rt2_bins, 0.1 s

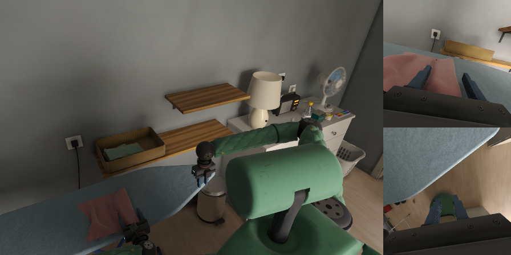R 612 -189 83, 0 0 -100, 0 -100 0, 29. L 661 178 10, 100 0 0, 0 -100 0, 76. Base. Camera -119 344 975, 72 -45 -53, -50 -86 4

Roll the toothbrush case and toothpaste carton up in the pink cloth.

0 128 128 128 128 128 128 188 128 128 125 128 128 128 79 128 128 128
